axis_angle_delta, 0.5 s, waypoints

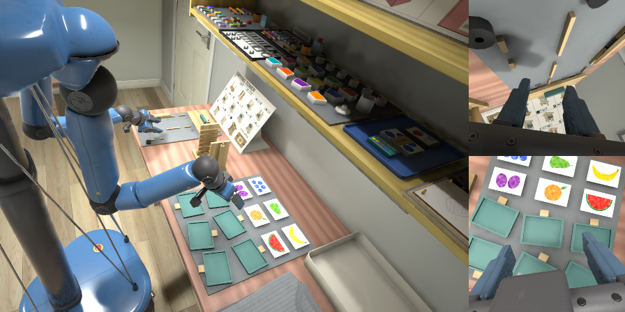R 420 -380 209, 53 0 -85, 19 -98 12, 94. L 492 255 72, 79 10 -60, 25 85 47, 45. Base. Camera -79 -832 954, 56 53 -64, 77 -62 17

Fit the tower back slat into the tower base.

right position: 0.0 0.0 0.0
left position: -0.3 14.4 0.1; rotation: -0.95 0.31 0.06 34.8
base: 0.0 0.0 0.0
